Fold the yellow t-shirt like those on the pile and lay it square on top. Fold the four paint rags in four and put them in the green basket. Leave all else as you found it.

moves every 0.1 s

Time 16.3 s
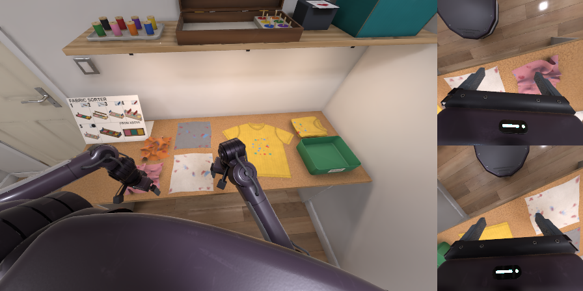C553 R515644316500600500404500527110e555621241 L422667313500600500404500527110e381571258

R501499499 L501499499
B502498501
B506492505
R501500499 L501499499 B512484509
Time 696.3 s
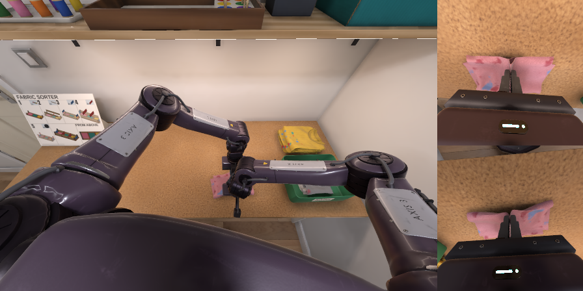C553 R523672312500597524400500498003e591574288 L524672331500598479600500502002e466558327

R500488499 L499488499501499500500
R499488499501499500500 L500488499
R499489498 L500489499501499500500
R500490498500499500500 L500490499
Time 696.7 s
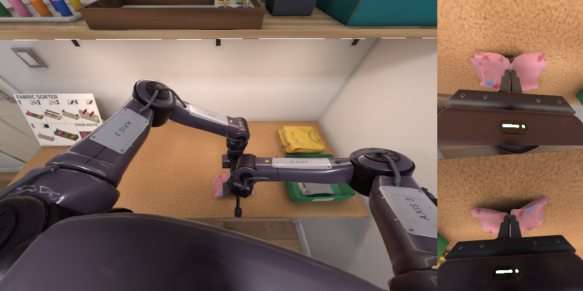C553 R523667312499597526400500497003e592572288 L523667331500598480600500503002e464555328

R500492499500499500500 L500492500
R499494499 L500494499
R500496499 L499496499501499500500
R500497499
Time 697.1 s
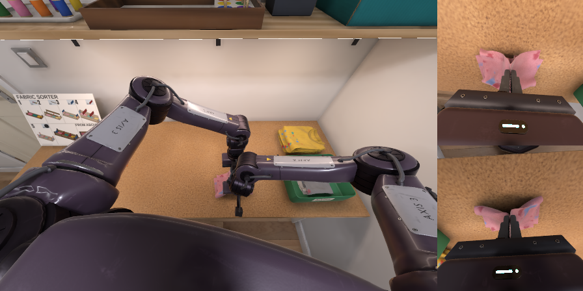C553 R523664312499597525400500496003e593570288 L523664331501598481600500504002e463554328

R500498499501499500500 L500498500
hold
R500500499500500500500
L500500499
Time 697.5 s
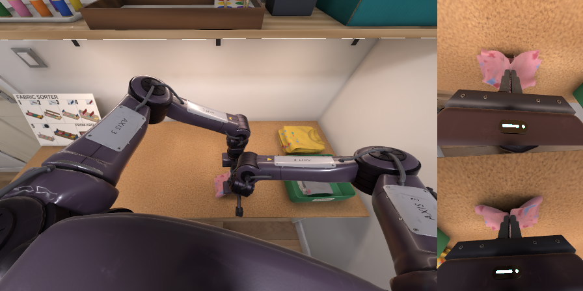C553 R523664312499597526400500496003e593570288 L524664331501598481600500504002e463553328

hold
hold
L499500499
L498500499
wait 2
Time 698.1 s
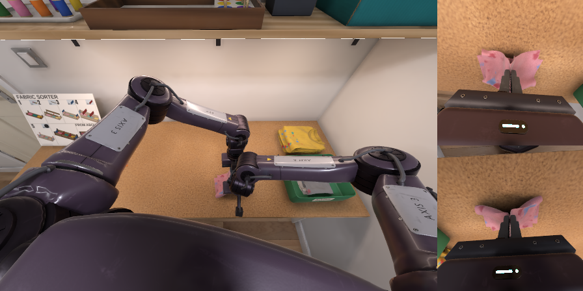C553 R523664312499597526400500496003e593570288 L523664331501598481600500504002e463554328

hold
R500498499 L500498500
R500496499500499500500 L500496500
R501493499500498500500 L500493500500499499500
R501491499501498500500 L499491500501498499500
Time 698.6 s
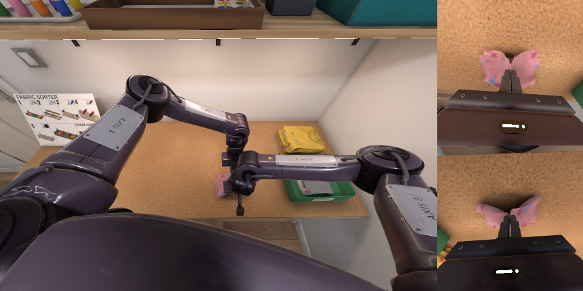C553 R523662312498597526400500494003e594570288 L523662331502598481600499505002e462553329

R501488500501497500500 L499488501501497499500
R502485501501496500500 L499485502501496499500
R502483502501496500500e506487501 L499483502501495498500
R503482502500496500500e505485501 L499482503502495498500
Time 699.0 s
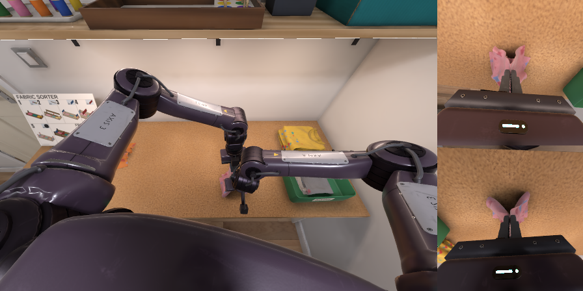C553 R524655314497596528401500488003e596565288 L523655333505598483599497512002e457550329

R503481502500496500500 L498481503502496498500
R503481503501495500500 L498480503502496498500
R503481503501495500500 L498481503501495498500
R503481503501495500500 L499482503501494498500
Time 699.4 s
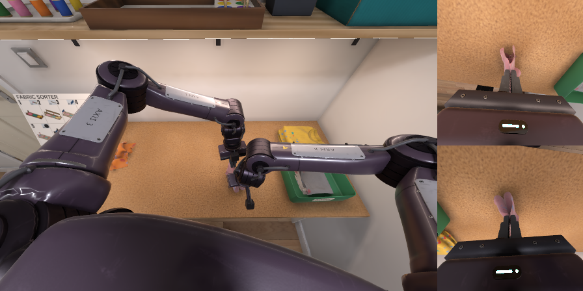C553 R526647315495596528402500481003e599560287 L522647334509598485598493518002e451546330

R502481504501494500500 L499482504502493498500e492489499
R503482504501493500500 L498482504502493498500e490489499
R503482504501492501500 L498481504502492498500
R503482505501491501500 L498482504502491498500
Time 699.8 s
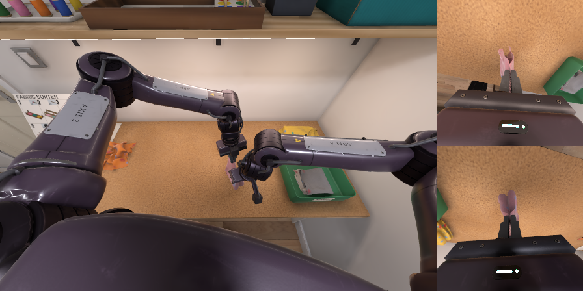C553 R527639318491595529404500470003e603555285 L522639336514598489595490530002e446541329

R503481506501492500500 L498482504502492498500
R503482505501492500500 L497482504502492499500
R503484505501492500500 L498483504502492499500
R503485505501494500500 L498486504502493498500
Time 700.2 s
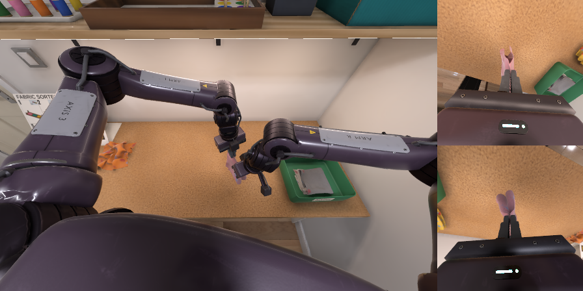C553 R529632321487595529409500459003e607551283 L521632338517598494591487540002e441538328

R502488504500495500500 L498489503501495498500
R502491503500496500500e504493498 L498491502501496499500
R502493502501497500500e504494498 L499494502501497500500
R501495500e502497499 L500496501501498500500
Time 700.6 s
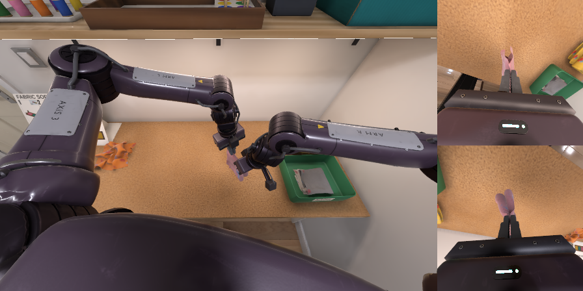C553 R529628323485594529411500454003e609548282 L521629340519598496588485545002e438537328

R500498499500499500500
L499499499
R500500498
hold
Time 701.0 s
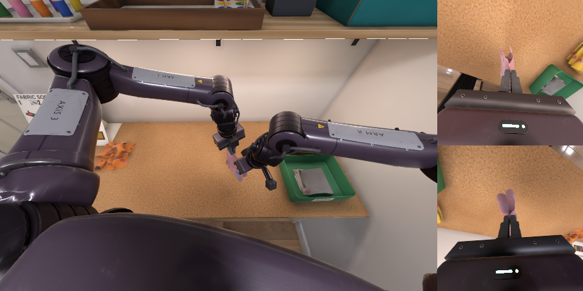C553 R529629323485595529411500454003e609548282 L521628340519598496588484545002e438537328

hold
hold
hold
hold
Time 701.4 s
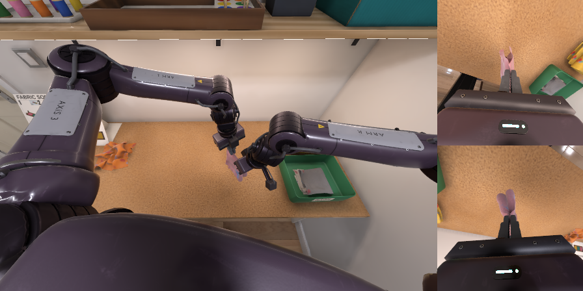C553 R529629323485594529411500454003e609548282 L521628340519598496588484545002e438537328

hold
hold
hold
hold
